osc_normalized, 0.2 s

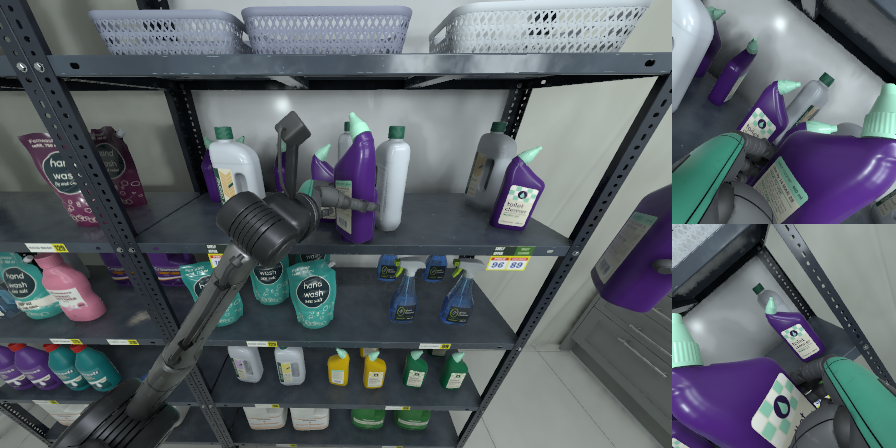R 332 -392 146, 55 80 -25, 82 -57 0, 80, tips 14 -1 126, 20 93 126, 4 94 126, -13 94 122, -27 92 108. L 482 -27 150, 51 -82 -27, -85 -53 0, 79, tips 15 -2 125, 20 -95 126, 4 -95 125, -13 -95 122, -27 -93 108. Base. Camera 94 -1 299, 89 1 -46, 1 -100 0

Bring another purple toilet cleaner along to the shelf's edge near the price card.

[0.000, 0.000, 0.000, 0.000, 0.000, 0.000, -0.35, 0.000, 0.000, 0.000, 0.000, 0.000, 0.000, 0.000, 0.000, 0.000, 0.000, 0.000, 0.000, 0.000, 0.000, 0.000, 0.000, 0.000, 0.000, 0.000, 0.000, 0.000, -0.33, 0.000, 0.000, 0.000, 0.000, 0.000, 0.000, 0.000, 0.000, 0.000, 0.000, 0.000, 0.000, 0.000, 0.000, 0.000, 0.005, -0.255, 0.000]
